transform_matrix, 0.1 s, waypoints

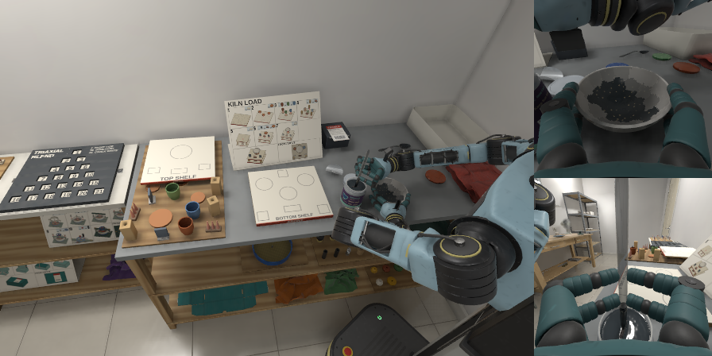R 479 -79 164, 30 95 2, 95 -30 0, 5, tips 19 -10 108, 19 10 108, -19 10 108, -19 -10 108. L 375 -194 51, 61 -77 -21, -79 -62 0, 112, tips 18 66 131, 19 -66 131, -19 -66 131, -19 66 131. Base. Camera 102 667 918, 53 -45 -72, -63 -78 2
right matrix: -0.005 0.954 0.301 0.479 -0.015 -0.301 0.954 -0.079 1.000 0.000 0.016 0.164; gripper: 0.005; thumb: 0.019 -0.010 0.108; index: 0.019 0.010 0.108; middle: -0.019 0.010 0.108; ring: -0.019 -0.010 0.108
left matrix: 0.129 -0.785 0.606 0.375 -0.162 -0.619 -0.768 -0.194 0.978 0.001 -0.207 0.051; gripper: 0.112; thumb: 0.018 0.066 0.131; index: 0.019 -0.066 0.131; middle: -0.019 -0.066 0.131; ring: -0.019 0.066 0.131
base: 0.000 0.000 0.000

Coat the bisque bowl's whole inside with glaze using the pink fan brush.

right matrix: -0.003 0.953 0.304 0.479 -0.009 -0.304 0.953 -0.079 1.000 0.000 0.010 0.177; gripper: 0.000; thumb: 0.019 -0.005 0.104; index: 0.019 0.002 0.102; middle: -0.019 0.002 0.102; ring: -0.019 -0.002 0.102
left matrix: 0.132 -0.786 0.604 0.374 -0.165 -0.619 -0.768 -0.194 0.977 0.001 -0.212 0.049; thumb: 0.017 0.066 0.131; middle: -0.019 -0.067 0.131; ring: -0.019 0.067 0.131
